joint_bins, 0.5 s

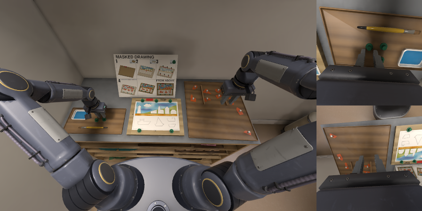R joints -18 11 -32 103 -15 63 -7, 401 -327 272, 0 0 -100, 0 100 0, 30. L joints 30 40 9 100 -41 39 8, 444 362 57, 0 0 -100, 2 100 0, 22. Torso joints 567. Base. Head 0 56. Camera 44 0 769, 56 0 -83, 0 -100 0

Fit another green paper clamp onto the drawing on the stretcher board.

128 128 128 128 128 128 128 70 127 144 120 125 121 114 134 50 128 128 128 128 128 128
